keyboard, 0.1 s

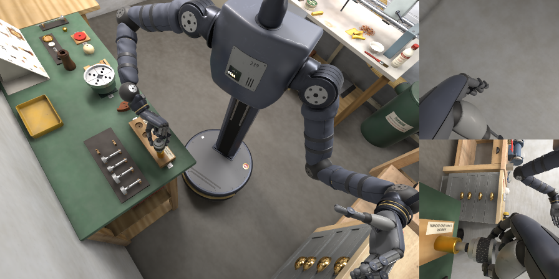R -107 828 404, 3 67 -74, 100 -8 -3, 22, tips 5 23 123, 14 75 125, 7 45 64, -10 43 56, -22 42 52. L 336 449 33, -100 -4 4, 3 24 97, 96, tips 15 12 123, 21 -106 124, 4 -106 125, -13 -107 122, -28 -104 102. Base. Camera 962, 10 88 46, 99 -12 0

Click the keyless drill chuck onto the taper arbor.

R> x15
